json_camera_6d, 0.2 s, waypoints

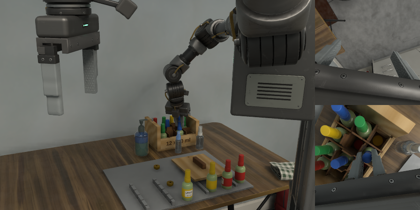R 109 92 1674, 14 78 61, 93 10 -34, 19. L -128 -15 530, 0 96 29, -23 29 -93, 110. Base. Camera 1441, 0 -96 -29
{"right": {"position": [0.109, 0.092, 1.674], "rotation": [0.330, -0.616, 0.715, 0.934, 0.101, -0.343], "gripper": 0.019}, "left": {"position": [-0.128, -0.015, 0.530], "rotation": [0.974, 0.069, -0.217, -0.227, 0.286, -0.931], "gripper": 0.110}, "base": [0.000, 0.000, 0.000]}

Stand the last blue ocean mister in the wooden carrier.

{"right": {"position": [0.109, 0.092, 1.674], "rotation": [0.330, -0.616, 0.716, 0.934, 0.102, -0.343], "gripper": 0.034}, "left": {"position": [-0.128, -0.015, 0.530], "rotation": [0.974, 0.069, -0.217, -0.227, 0.285, -0.931], "gripper": 0.110}, "base": [0.000, 0.000, 0.000]}
